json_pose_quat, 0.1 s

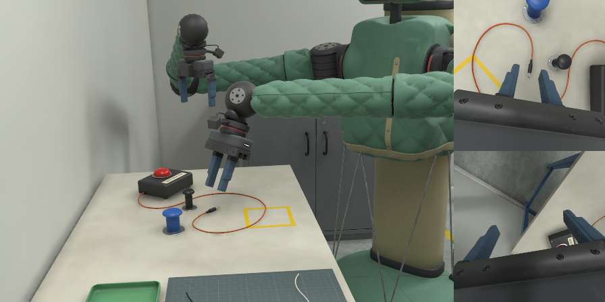R 662 -330 197, 0 0 -100, 0 100 0, 110. L 903 -26 69, 45 -5 -89, -10 -99 0, 34. Camera 1695 778 486, -69 -67 -29, -68 73 -4
{"right": {"position": [0.662, -0.330, 0.197], "rotation": [0.001, 0.000, -1.000, -0.001], "gripper": 0.110}, "left": {"position": [0.903, -0.026, 0.069], "rotation": [0.013, 0.971, -0.048, 0.232], "gripper": 0.034}}

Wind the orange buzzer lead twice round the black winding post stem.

{"right": {"rotation": [0.000, 0.000, -1.000, 0.000]}, "left": {"position": [0.903, -0.033, 0.063], "rotation": [0.001, 0.970, -0.015, 0.241]}}
